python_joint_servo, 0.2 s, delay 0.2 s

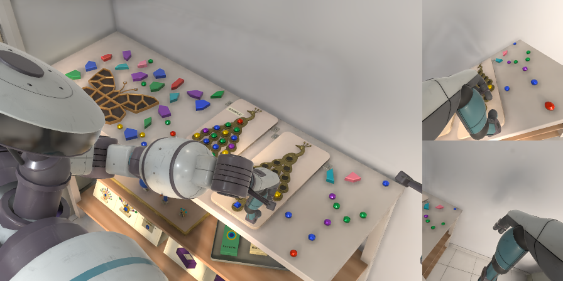R joints -22 113 44 113 73 -52 51, 719 -381 263, 0 0 -100, 100 0 0, 119, tips 21 -14 152, 30 130 154, 6 130 155. L joints 65 26 -59 122 11 -109 77, 617 20 44, 0 -1 -100, -95 -31 0, 15, tips 24 -32 133, 26 -82 135, 9 -54 89. Torso joints 447. Base. Camera 2 -543 1083, 45 56 -69, 77 -63 -1
right.servo_j([-0.387, 1.964, 0.775, 1.974, 1.269, -0.903, 0.889])
right.gripper.move(0.119)
right.move_thumb(0.021, -0.014, 0.152)
right.move_index(0.030, 0.130, 0.154)
right.move_middle(0.006, 0.130, 0.155)
left.servo_j([1.132, 0.462, -1.023, 2.125, 0.200, -1.904, 1.349])
left.gripper.move(0.015)
left.move_thumb(0.024, -0.032, 0.133)
left.move_index(0.026, -0.082, 0.135)
left.move_middle(0.009, -0.054, 0.089)
torso.move(0.447)
base.move(0.000, 0.000, 0.000)

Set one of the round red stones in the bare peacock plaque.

right.servo_j([-0.387, 1.965, 0.776, 1.974, 1.269, -0.902, 0.891])
left.servo_j([1.244, 0.304, -1.179, 2.019, 0.204, -2.015, 1.545])
left.move_thumb(0.024, -0.033, 0.133)
left.move_middle(0.009, -0.054, 0.092)
